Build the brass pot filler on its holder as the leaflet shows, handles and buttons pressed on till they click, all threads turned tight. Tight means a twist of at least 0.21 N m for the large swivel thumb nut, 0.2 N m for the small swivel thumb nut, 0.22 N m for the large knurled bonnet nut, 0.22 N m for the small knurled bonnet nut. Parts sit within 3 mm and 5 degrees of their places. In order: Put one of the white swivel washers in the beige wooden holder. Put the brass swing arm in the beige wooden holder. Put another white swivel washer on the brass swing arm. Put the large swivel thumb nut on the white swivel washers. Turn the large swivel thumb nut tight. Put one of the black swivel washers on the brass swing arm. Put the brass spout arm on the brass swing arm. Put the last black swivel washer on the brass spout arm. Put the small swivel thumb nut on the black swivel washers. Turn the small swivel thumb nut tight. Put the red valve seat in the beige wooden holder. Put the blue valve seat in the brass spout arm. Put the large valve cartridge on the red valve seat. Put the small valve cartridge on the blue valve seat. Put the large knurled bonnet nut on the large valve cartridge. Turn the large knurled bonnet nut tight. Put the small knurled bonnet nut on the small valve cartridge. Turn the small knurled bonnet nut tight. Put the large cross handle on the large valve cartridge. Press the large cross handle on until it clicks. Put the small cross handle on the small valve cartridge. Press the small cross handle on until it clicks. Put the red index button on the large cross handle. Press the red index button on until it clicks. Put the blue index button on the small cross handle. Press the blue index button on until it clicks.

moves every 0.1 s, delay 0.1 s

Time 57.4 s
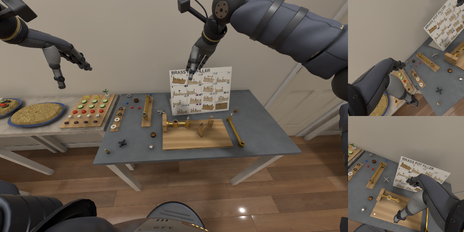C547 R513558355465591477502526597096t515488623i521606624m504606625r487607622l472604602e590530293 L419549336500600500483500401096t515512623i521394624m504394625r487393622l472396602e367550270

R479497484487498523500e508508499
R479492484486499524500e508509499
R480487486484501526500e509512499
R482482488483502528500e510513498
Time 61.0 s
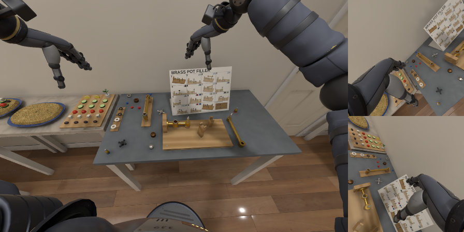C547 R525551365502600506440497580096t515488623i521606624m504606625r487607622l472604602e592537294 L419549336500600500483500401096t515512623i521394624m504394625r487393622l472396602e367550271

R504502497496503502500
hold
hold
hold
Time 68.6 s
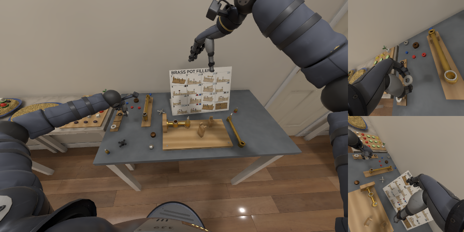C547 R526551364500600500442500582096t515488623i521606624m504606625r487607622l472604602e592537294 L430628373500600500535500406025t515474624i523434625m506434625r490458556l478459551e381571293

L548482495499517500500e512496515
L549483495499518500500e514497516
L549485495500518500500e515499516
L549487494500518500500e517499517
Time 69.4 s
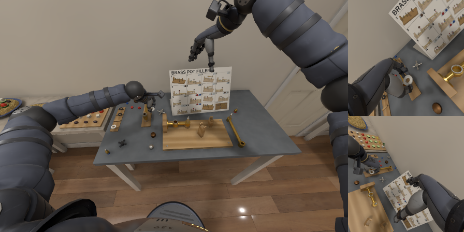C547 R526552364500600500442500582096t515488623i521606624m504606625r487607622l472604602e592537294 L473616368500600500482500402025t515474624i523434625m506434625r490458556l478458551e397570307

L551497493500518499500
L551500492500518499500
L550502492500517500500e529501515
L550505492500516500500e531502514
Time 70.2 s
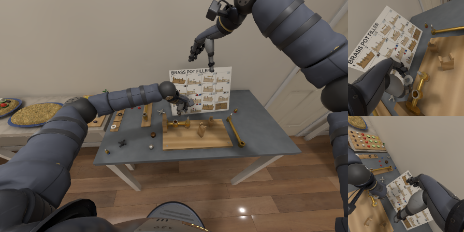C547 R526552364500600500442500582096t515488623i521606624m504606625r487607622l472604602e592537294 L515619361499600500437499422025t515474624i524434625m506434625r490457556l478458551e423573319

L514508497500504499500t501489498i499506499
L506505498
L502502499
hold
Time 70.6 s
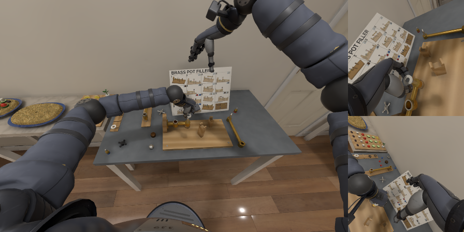C547 R526552364500600500442500582096t515488623i521606624m504606625r487607622l472604602e592537294 L520622360500600500433500426025t515474624i524433626m506434625r490457556l478458550e426575319

L500500500
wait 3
L500502501
L500505501
L500508500
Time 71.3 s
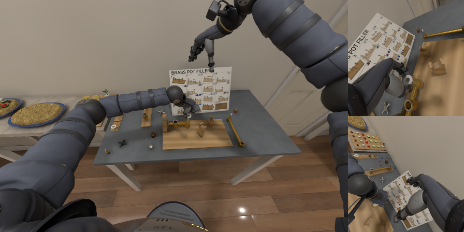C547 R526552364500600500442500582096t515488623i521606624m504606625r487607622l472604602e592537294 L520623360500600500433500426025t515474624i524433626m506434625r490457556l478458550e426575319

L500511500
L500512500
L500513500
L500513500
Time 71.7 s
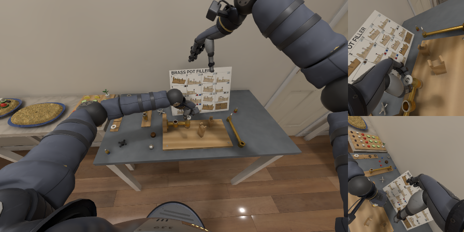C547 R526552364500600500442500582096t515488623i521606624m504606625r487607622l472604602e592537294 L520628360500600500433500426025t515474624i524433626m506434625r490457556l478458550e426578318

L500513500
L500512499
L500512499
L500510500
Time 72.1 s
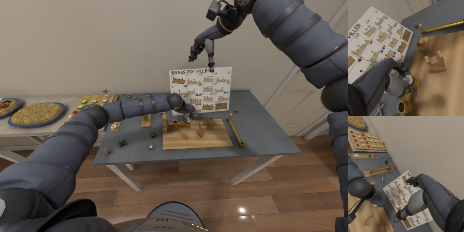C547 R526552364500600500442500582096t515488623i521606624m504606625r487607622l472604602e592537294 L520634360500600500433500426025t515474624i524433626m506434625r490457556l478458550e427581317

L499508501t501492498i499505499m500503499
L499505500t500497500i500502500m500501500
Lt500501500i500499500m500499500
Lt500502500i500498500m500498500
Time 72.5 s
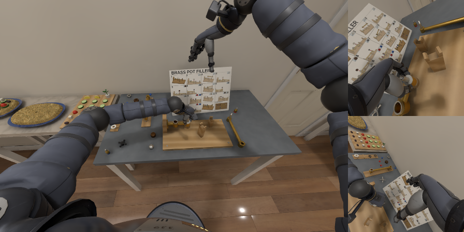C547 R526552364500600500442500582096t515488623i521606624m504606625r487607622l472604602e592537294 L520636360500600500433500426026t515474624i524433626m506433625r490457556l478458550e427582317

L500501500t500503500i500497500m500497500
Lt500504500i500496500m500496500
Lt500504500i500495500m500495500r500502503l501502504
Lr500502506l500501503
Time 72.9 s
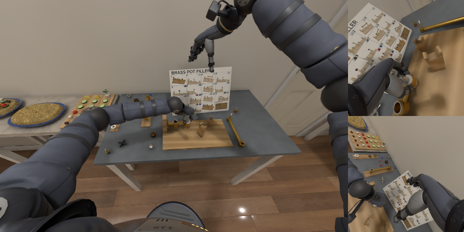C547 R526552364500600500442500582096t515488623i521606624m504606625r487607622l472604602e592537294 L520637360500600500433500426034t515478624i524429626m506430625r490457556l478458551e427582317

Lr500501504l501502506
Lm501499500r500500502l500501503
Lr500500502l500500502
Ll500500502
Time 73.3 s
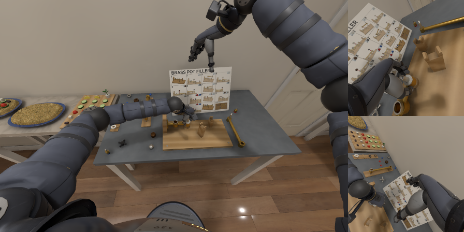C547 R526552364500600500442500582096t515488623i521606624m504606625r487607622l472604602e592537294 L520636360500600500433500426039t515480624i524426626m506427625r490459562l478460556e427582317

Lr500500502
Lr500500502
Lr500500502l501500502
L500498500r500500502
L500491500
L500482500r500501501
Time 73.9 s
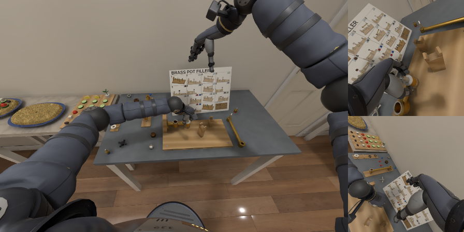C547 R526552364500600500442500582096t515488623i521606624m504606625r487607622l472604602e592537294 L520635360500600500433500426039t515480624i524426626m507427625r490459565l479461559e427581317

L500472500r500501501e498483505
L499465499
L493466498500501501500
L486470498500503500500
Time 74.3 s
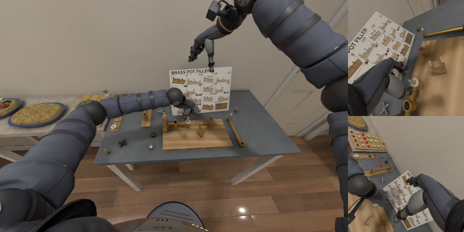C547 R526552364500600500442500582096t515488623i521606624m504606625r487607622l472604602e592537294 L519622360500600500433500426039t515480624i524426626m507426625r490460566l479461559e425574319

L475473496500505500500
L464476493500507500500
L458482490500508500500
L458488489499509500500
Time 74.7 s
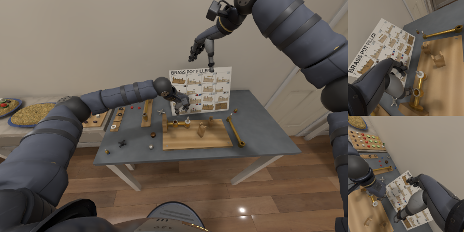C547 R526552364500600500442500582096t515488623i521606624m504606625r487607622l472604602e592537294 L505611357500600501426501433039t515480624i524426626m507426625r490460566l479461559e410569315

L463493489499509500500e465492483
L470496490500507500500
L478497493500505500500
L485498495499503500500
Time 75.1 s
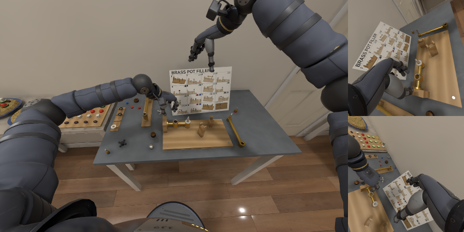C547 R526551364500600500442500582096t515488623i521606624m504606625r487607622l472604602e592537294 L491609353500600501419501441039t515480624i524426626m507426625r490460566l479461559e397567308

hold
L498500499
L500500500
hold
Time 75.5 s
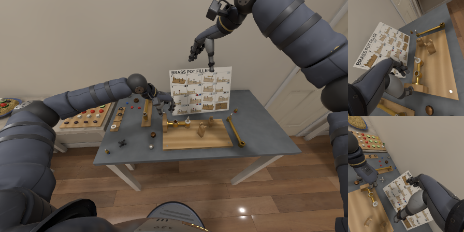C547 R526552364500600500442500582096t515488623i521606624m504606625r487607622l472604602e592537294 L489608352500600500418500442039t515480624i524426626m507426625r490460566l479461559e396567307

B501500500
B509500500
B524500500
B538500500
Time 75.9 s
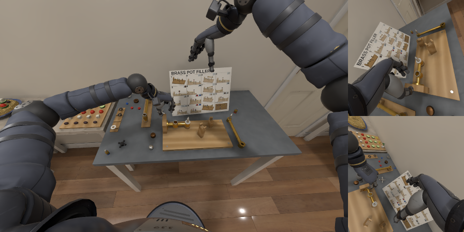C547 R526551364500600501442499582096t515488623i521606624m504606625r487607622l472604602e593537296 L490608353500600501419501442039t515480624i524426626m507426625r490460566l479461559e396567310

B545500500
B545500500
B537500500
B522500500
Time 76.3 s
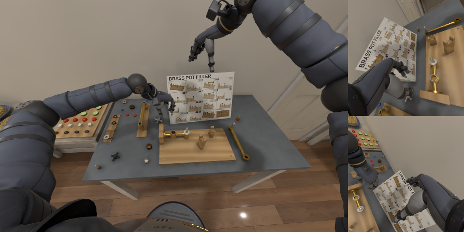C548 R526552364500600499442500582096t515488623i521606624m504606625r487607622l472604602e592537291 L489609352500600499419500442039t515480624i524426626m507426625r490460566l479461559e395566305

hold
hold
hold
hold
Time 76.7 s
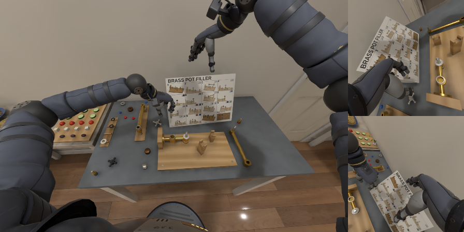C548 R526551363500600500442500582096t515488623i521606624m504606625r487607622l472604602e593537293 L489608351500600500419500442039t515480624i524426626m507426625r490460566l479461559e395566306

hold
hold
hold
hold
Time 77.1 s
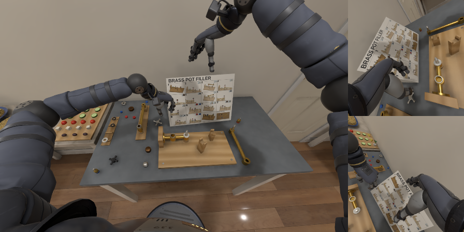C548 R526552364500600500442500582096t515488623i521606624m504606625r487607622l472604602e592537292 L489609352500600499419500442039t515480624i524426626m507426625r490460566l479461559e396566305

hold
hold
R500501501
Ri501500500r500494501l500499501
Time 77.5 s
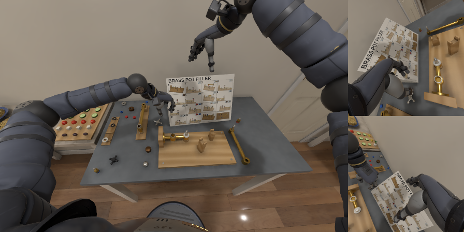C547 R526551364500600501442499582096t515488623i521606624m504606625r487607622l472604602e592537294 L489608353500600500419500442039t515480624i524426626m507426625r490460566l479461559e396567308

Ri502500500m501500500r500467498l502482507
Rm502500500r502438474l505451500
R500498497i502500500r502444453l507437474 L500499498
Rr503468451l505456454
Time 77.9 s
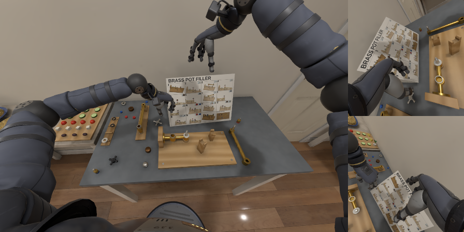C547 R526552364500600500442500582096t515488623i523606624m506606625r489547598l476555602e592537294 L489608352500600500419500442039t515480624i524426626m507426625r490460566l479461559e396567307

Rr502493471l503483458
Rr500499490l500499480
Rl501500496
R503504498500499500500t500507501i500490501m500492500r500501496l501501498
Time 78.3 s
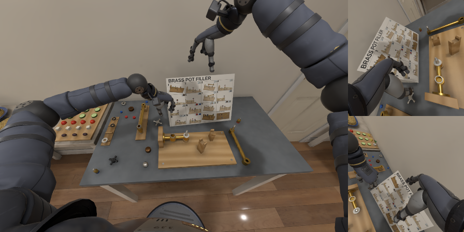C548 R526552364500600500442500582096t515488623i524605624m506606625r490540570l478538562e592537293 L489609352500600500419500442039t515480624i524426626m507426625r490460566l479461559e396567307

R509511494500496500500t500512501i500485501m500488500
R517521491500493500500t500512501i500486500m500488500
R525530487500490500500t500513500i500489500m500488500r500500499l500500499
R530536483500487500500t500513500i500488500m500488500
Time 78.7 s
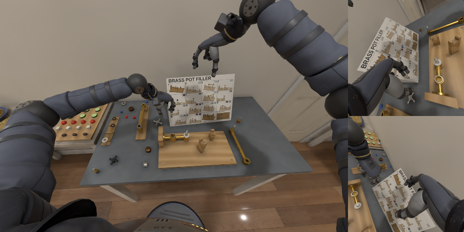C547 R533560360500600500435500576074t515501624i524589625m506593625r490541566l479539560e600544290 L490609352500600500419500442039t515480624i524426626m507426625r490460566l479461559e396567307

R532538481500486500500t500513500i500487500m500488500
R532538481499485500500t500512500i500488500m500488500
R531538481499484500500t500511500i500490500m500488500e525524478
R530538480500484500500t500510500i500495500m500489500e523521477
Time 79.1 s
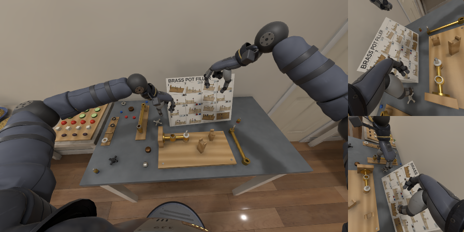C547 R547577352500600500419500559044t515517624i524574625m506577625r490540566l479539560e613556281 L489608352500600500419500442039t515480624i524426626m507426625r490460566l479461559e396566307

R531538480500484500500t500502500i500497500m501495500e521520476
R532537480500484500500t500502500m501497500
R532538480499485500500i500498500
R531538481499485500500t501510498i499494499m500495498r500500498l500500499
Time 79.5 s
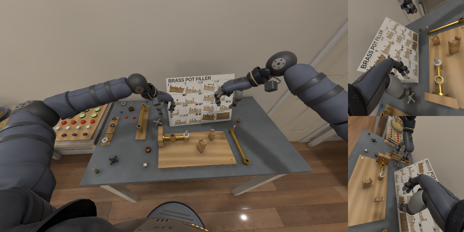C547 R561594343500600500408500538035t515521624i524571625m507571625r490540566l479539560e621565270 L489608352500600500419500442039t515480624i524426626m507426625r490460566l479461559e396567307

R531539481500485500500t500502500i500498500m500498500r500499500l500499500
R531539482500485500500i500501500m499500500r500500501l500500501
R531539483500486499500m500502501r500500501l500500501
R530540484500486499500
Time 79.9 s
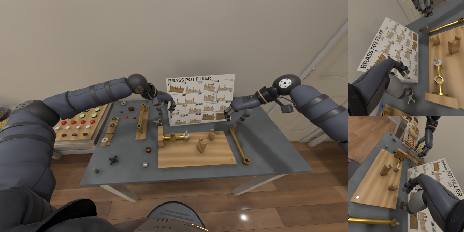C547 R574611335500600500401500517031t515524624i524569625m506569625r490540566l479539560e625572261 L489608352500600500419500442039t515480624i524426626m507426625r490460566l479461559e396567307

R530540485500487500500
R528538487500489500500e503507490
R524534489500491500500
R519528492500493499500
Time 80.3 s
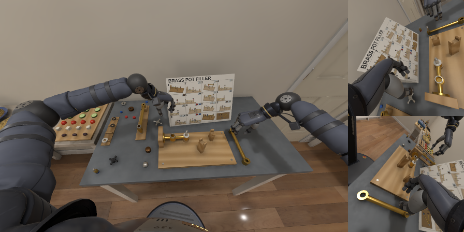C547 R586628329499600501400499500032t515523624i524570625m507570625r490540566l479539560e627576256 L489609352500600500419500442039t515480624i524426626m507426625r490460566l479461559e396567307

R512520494500495499500
R506512497
R503506499
hold
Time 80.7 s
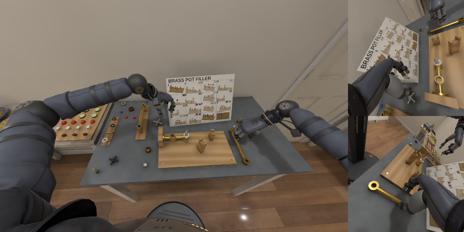C547 R590634328500600501400500495032t515523624i524570625m507570625r490540566l479539560e626578255 L489609352500600500419500442039t515480624i524426626m507426625r490460566l479461559e396567307

hold
hold
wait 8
R499507502
R499516504
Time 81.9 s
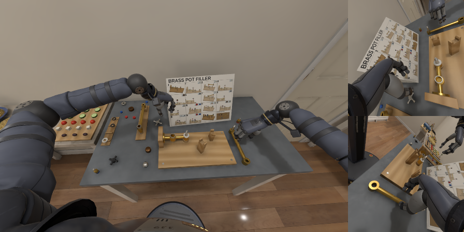C547 R590635328500600501400500496032t515523624i524570625m507570625r490540566l479539560e626579256 L489609352500600500419500442039t515480624i524426626m507426625r490460566l479461559e396567307

R499522503
R499523501
R500521500
R500518500500500500500
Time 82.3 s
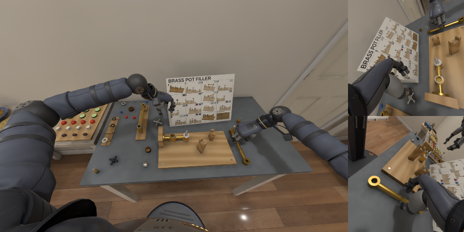C547 R590645329500600500400500496032t515523624i524570625m507570625r490540566l479539560e624583257 L489609352500600500419500442039t515480624i524426626m507426625r490460566l479461559e396567307

R500514500
R500510500
hold
R500501500
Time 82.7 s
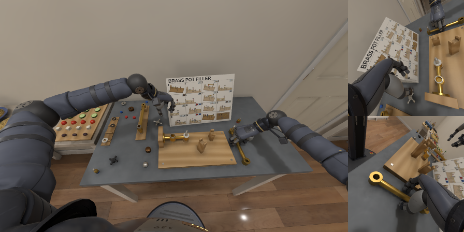C547 R590649329500600500400500495032t515523624i524570625m507570625r490540566l479539560e623585258 L489609352500600500419500442039t515480624i524426626m507426625r490460566l479461559e396567307

Rt500505500i500496500m500496500
Rt500506500i500495500m500495500
Rm500495500
Rt500505500i500495500m500495500
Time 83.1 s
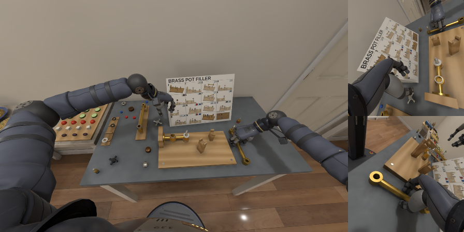C547 R590649329500600500400500495023t515528624i524566625m507565625r490540566l479539560e623585258 L489609352500600500419500442039t515480624i524426626m507426625r490460566l479461559e396567307

Rt500504500i500495500m500495500
Rt500504500i500495500m500495500
Rt499500500i500495500m500495500
Rt500502500i500499500m500499500
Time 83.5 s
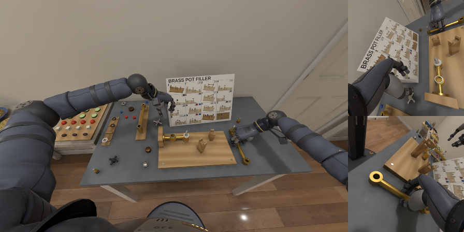C547 R590649329500600500400500495016t515531625i524561626m507561626r490540566l479539560e623585258 L489609352500600500419500442039t515480624i524426626m507426625r490460566l479461559e396567307

Rt501510497i499496499m499496498r500500499l500500498
Rt502520493i499493497m499493496r500500497l501500497
Rt502524491i498490496m499490495
Rr500500497l501501497
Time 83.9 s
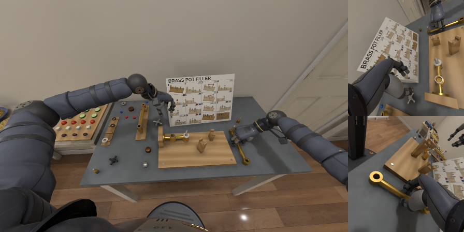C547 R590650329500600500400500495013t515533624i524560625m506560625r490540564l479539557e623585258 L489609352500600500419500442039t515480624i524426626m507426625r490460566l479461559e396567307

Ri498489496m500488495r500500497
Rr500500497l500500498
Rr500500497l500500498
hold
Rr500501497l500501498
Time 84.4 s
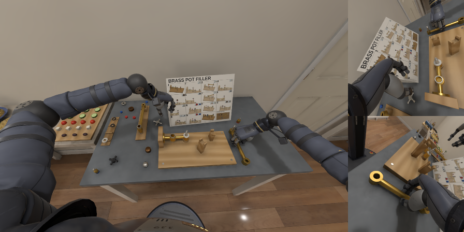C547 R590650329500600500400500496012t515533624i524560625m507560625r490540560l479540554e623585258 L489609352500600500419500442039t515480624i524426626m507426625r490460566l479461559e396567307

R499498500
hold
Rr499501498l500501498
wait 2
R500492500r500502499
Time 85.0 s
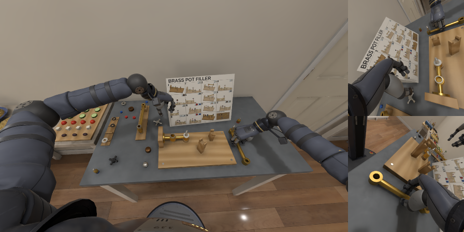C547 R590649329500600500400500495013t515533624i524560625m507560625r490541556l478541551e623585258 L489609352500600500419500442039t515480624i524426626m507426625r490460566l479461559e396567307

R500484500
R497477501500502500500e506488499
R494473502500505500500
R488468505500510500500
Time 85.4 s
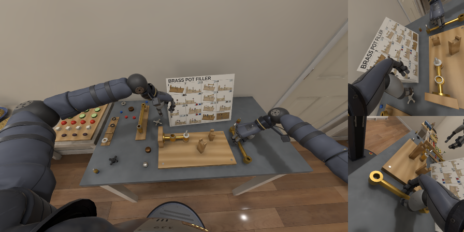C547 R589642329500600500400500498013t515533624i524560625m507560625r490543556l478541551e625581257 L489609352500600500419500442039t515480624i524426626m507426625r490460566l479461559e396567307

R484466507500515500500
R481467507500518501500
R481470506500519501500
R481473506500518500500
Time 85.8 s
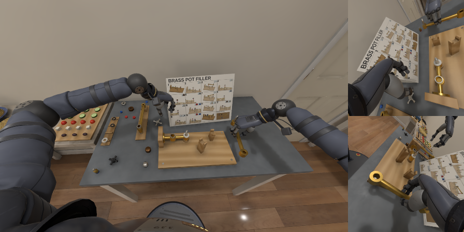C547 R582629332500600500402500521013t515533624i524560625m507560625r490543556l478541551e627576255 L489608352500600500419500442039t515480624i524426626m507426625r490460566l479461559e396567307

R481475504500518500500
R482478503500519500500
R482480502500519500500
R482483501500518501500
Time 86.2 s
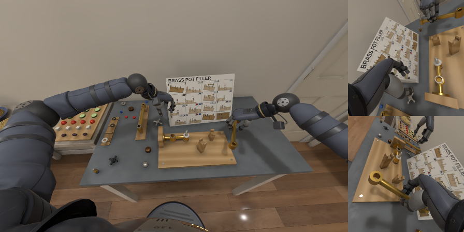C547 R574619334500600500412500547013t515533624i524560625m507560625r490543556l478541551e629573254 L489608352500600500419500442039t515480624i524426626m507426625r490460566l479461559e396567307

R482485501500518501500e502491500
R482487501500518500500
R481489501500518500500
R480491500500519500500
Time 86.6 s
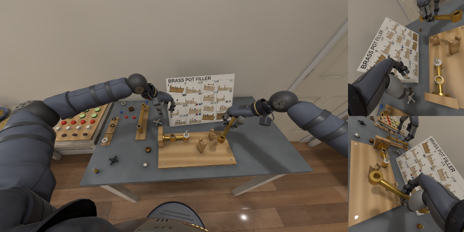C547 R566613335500600500428500569013t515533624i524560625m507560625r490543556l478541551e629571255 L489609352500600500419500442039t515480624i524426626m507426625r490460566l479461559e396567307

R481493500500519500500
R481496500501518501500
R480499499501518501500
R479501499500519500500
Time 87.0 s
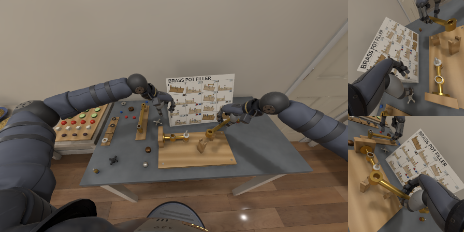C547 R558611335500600501449499586013t515533624i524560625m507560625r490543556l478541551e627572258 L489609352500600500419500442039t515480624i524426626m507426625r490460566l479461559e396567307

R479503500500519500500
R479505501500518500500
R479508501500518500500
R480509500500516501500e483509520
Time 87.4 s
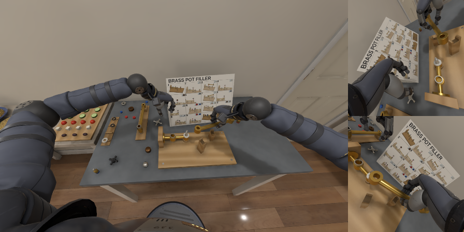C547 R549613336500600501475499597013t515533624i524560625m507560625r490543556l478541551e620576267 L489609352500600500419500442039t515480624i524426626m507426625r490460566l479461559e396567307

R483509500500513501500e484508517
R488509501500510500500e487507513
R492508501500507500500
R496505500
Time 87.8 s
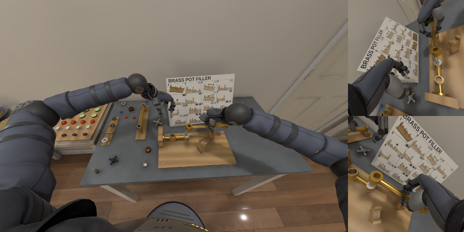C547 R542618336499600501493499600013t515533624i524560625m507560625r490543556l478541551e615579273 L489608352500600500419500442039t515480624i524426626m507426625r490460566l479461559e396567307

hold
R500499499
hold
hold
